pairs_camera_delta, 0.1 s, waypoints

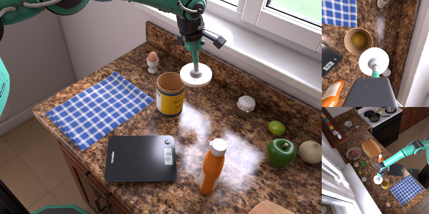R 120 -110 905, 18 53 83, 56 -75 36, 0. Camera 769, 2 -67 -74

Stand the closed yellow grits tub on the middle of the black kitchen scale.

position x=-50 y=+6 z=+3 rotation rx=+3.7 ry=-5.1 rz=+0.9
